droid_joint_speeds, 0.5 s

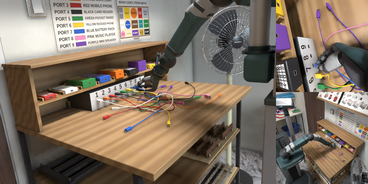R joints -84 69 71 -4 142, 126 775 827, -29 93 -24, 49 -7 -87, 0, tips 14 35 124, 23 46 124, 6 53 126. Torso joints 645. Base. Camera -828 7 1117, 75 61 -25, 61 -79 -8

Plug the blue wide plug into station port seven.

[0.00, 0.05, -0.09, 0.04, 0.00, 1.00, 0.000, 0.000, 0.000, 0.000, 0.000, 0.000, 0.000, 0.000, 0.000, 0.000, 0.000, 0.000, 0.000]
